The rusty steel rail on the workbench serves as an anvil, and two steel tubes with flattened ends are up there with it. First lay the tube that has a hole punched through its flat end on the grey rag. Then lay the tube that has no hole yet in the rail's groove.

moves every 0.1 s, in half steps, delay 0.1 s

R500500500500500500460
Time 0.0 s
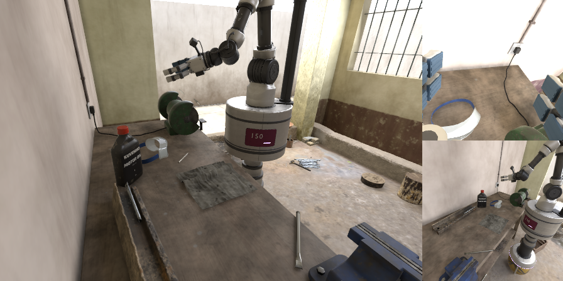C523 R456525491406532515511487598120e551439516

R497510486499502497460
R495526464500506496460
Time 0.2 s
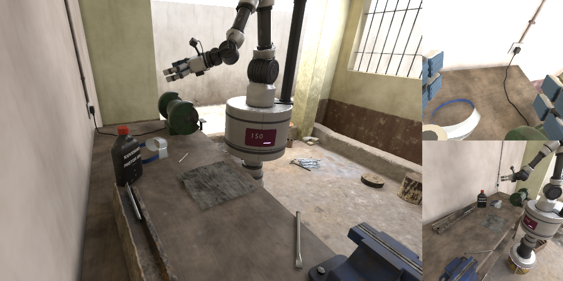C523 R456525491406532515511487598117e551439516

R491542438496510494460
R489556422491514490460
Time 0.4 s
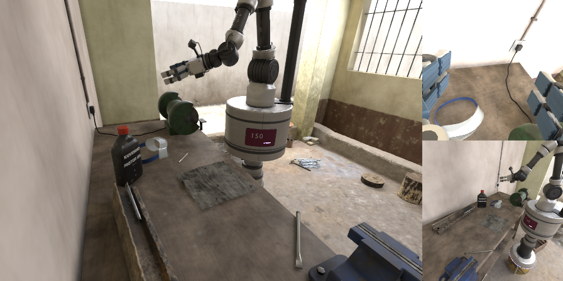C523 R456528487407533517514487598102e548439513

R488560419486520488460
R489558422480524485460
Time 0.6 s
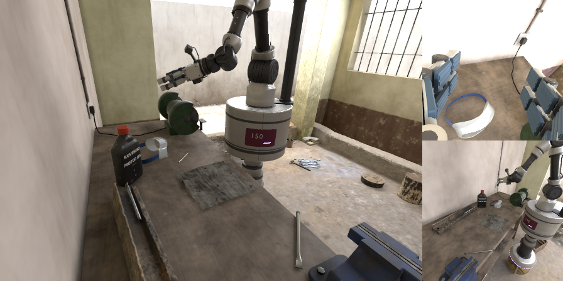C523 R454535477411539523521491597079e541444501

R491556427477526486461
R490552433476528486500
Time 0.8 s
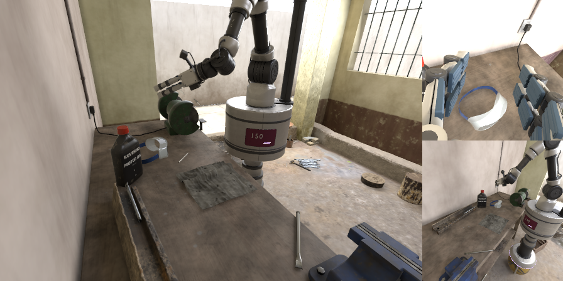C523 R453541469415545528530498595060e537448493

R492552436474528485500
R489550437474526485500
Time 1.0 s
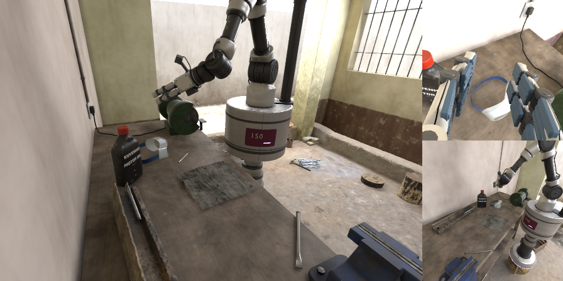C523 R452546463420551532540504592042e534452487

R489550437473526487500
R486550438474526489500
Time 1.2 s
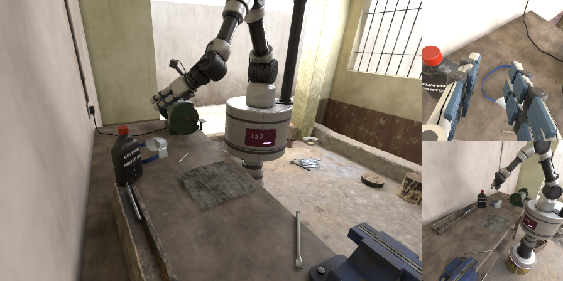C523 R451550458425557534546508588040e533454485

R487552436473524491500
R486552438473524491500
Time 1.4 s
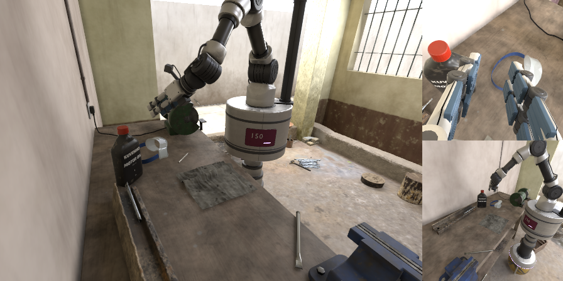C523 R450555452430562536555514582040e530458480

R486552440471524492500
R483552441470524494500
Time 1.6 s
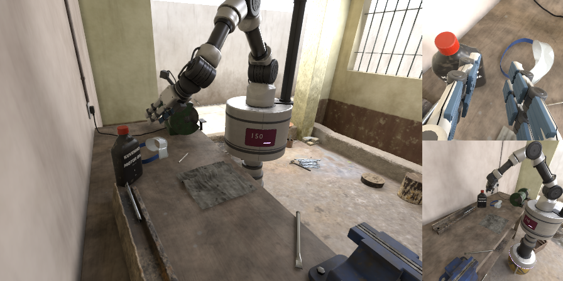C523 R448562444436569535564522574040e525466474

R483554441471522497500
R481554440473522498500
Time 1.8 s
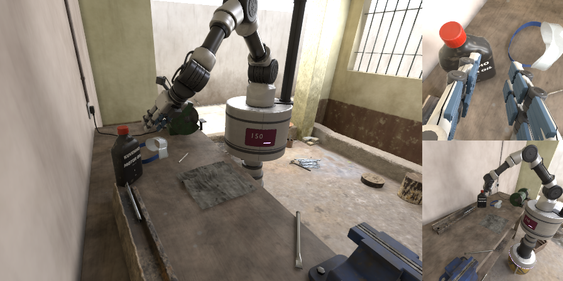C523 R447566440439572534569526568040e524468472

R478560437473520498500
R473566433474518500500
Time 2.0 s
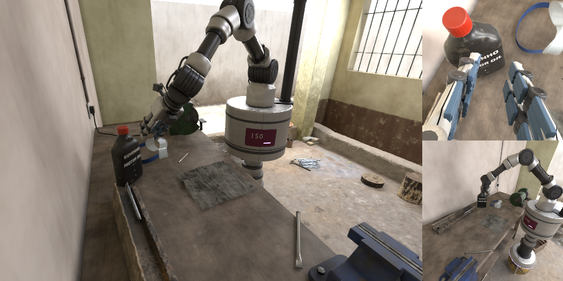C523 R445571434442575532574532559040e521473469

R470570436478514502500
R468570440484510502500
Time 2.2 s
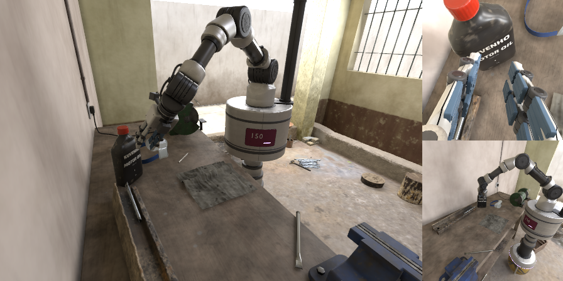C523 R442580425445578528578537550040e517484464

R470564453488506502500
R471554465495502502500
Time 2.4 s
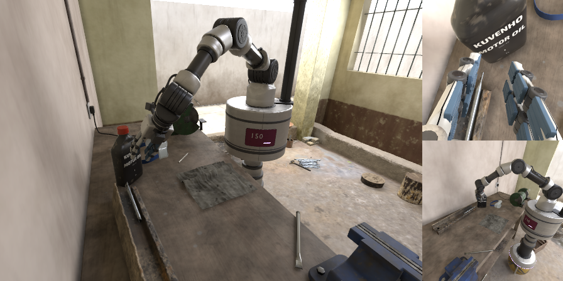C523 R438587420445579526579539546040e514493461

R480536479
R491516490
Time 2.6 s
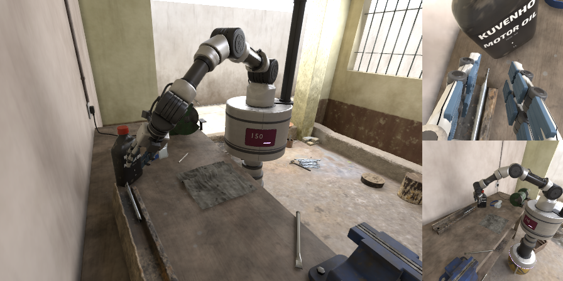C523 R436591418445579526579540546040e513499459

hold
hold
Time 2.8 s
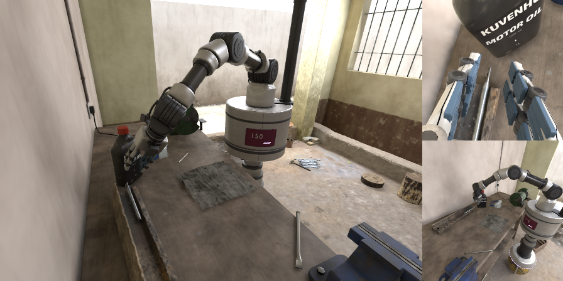C523 R436591418445579526579540546040e513500459

hold
R487524501500500500487
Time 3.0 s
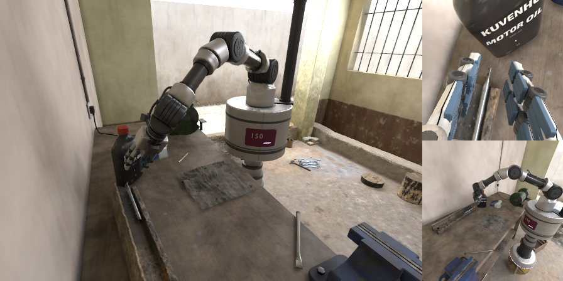C523 R436591418445579526579540546040e513499459

R472548504
R465566507
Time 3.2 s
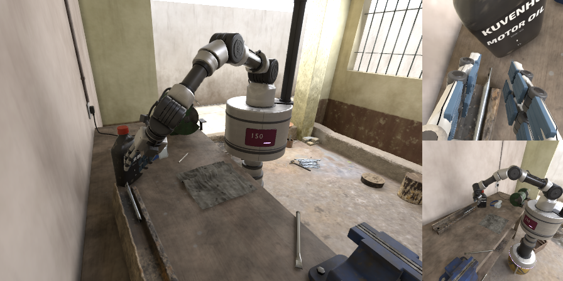C523 R434596418445579526579540546035e511504458

R464562503
R471554503
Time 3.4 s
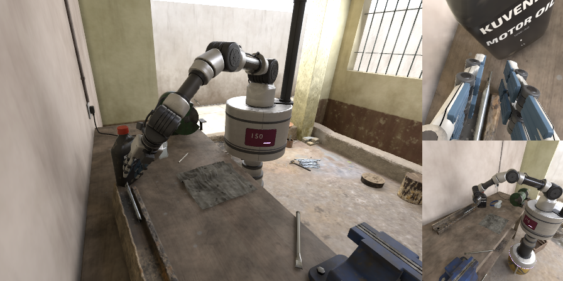C523 R430602418445579526579540546027e509511458

R477546504
R482534501
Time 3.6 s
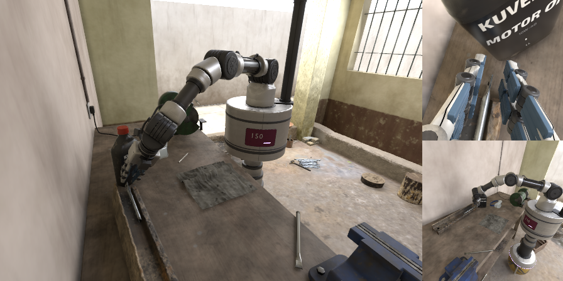C523 R427607419445579526579540546027e507516458

R487522501
R494512500
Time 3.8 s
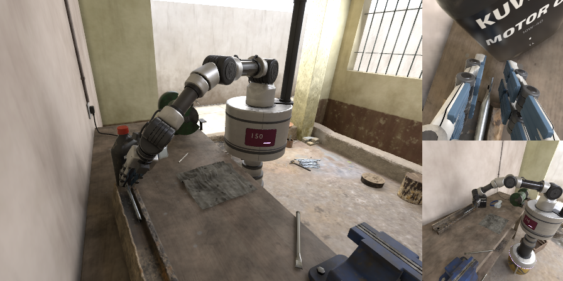C523 R426609419445579526579540546027e507520459

hold
hold
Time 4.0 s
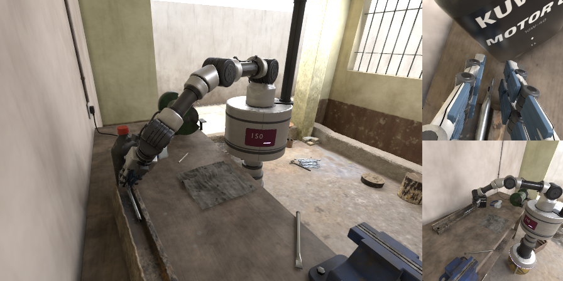C523 R426610419445579526579540546027e507520459

hold
R500498500500500500473
hold
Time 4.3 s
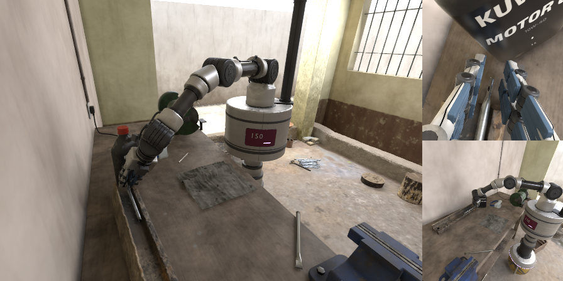C523 R426610419445579526579540546027e507520459

hold
hold
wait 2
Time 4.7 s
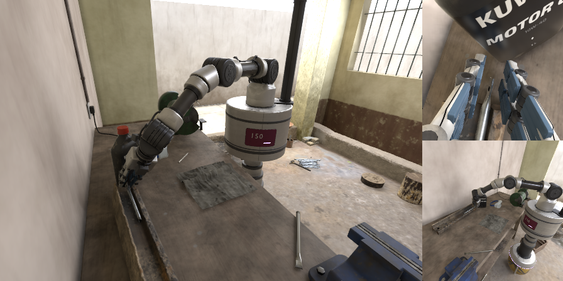C523 R426610419445579526579540546027e507520459

hold
hold
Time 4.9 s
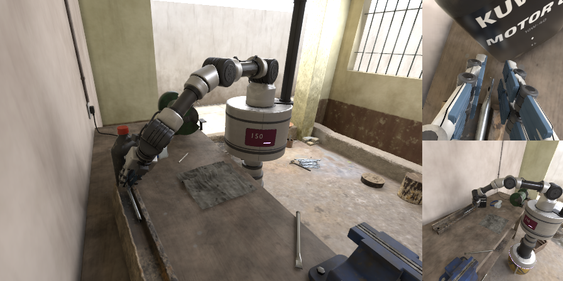C523 R426610419445579526579540546017e507520459

hold
hold
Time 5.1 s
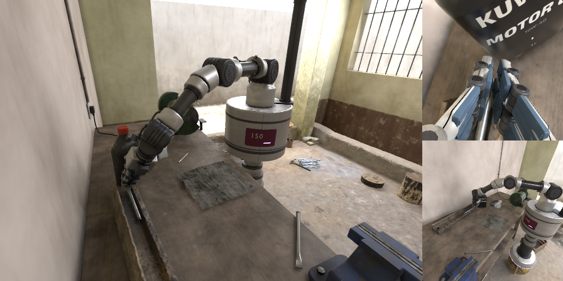C523 R426610419445579526579540546003e507520459

hold
hold
